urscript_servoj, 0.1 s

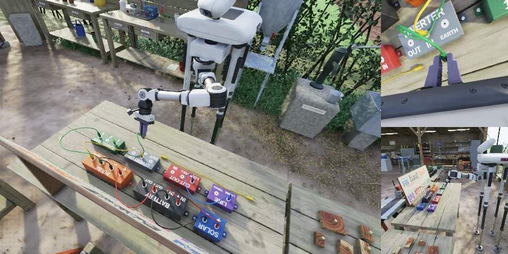R joints -37 103 97 124 -72 -82 -76, 702 -143 124, 42 10 -90, -20 -96 -20, 11. Torso joints 662. Base. Camera 1208 311 854, -67 -24 -71, -42 90 9
servoj([-0.6427, 1.8053, 1.6918, 2.1575, -1.2519, -1.4283, -1.3230])
rq_move(229)
set_torso([0.662])
set_base([0.000, 0.000, 0.0000])

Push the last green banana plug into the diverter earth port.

servoj([-0.6412, 1.7466, 1.7468, 2.1286, -0.9986, -1.3454, -1.5077])
rq_move(255)
set_base([0.000, 0.000, 0.0003])
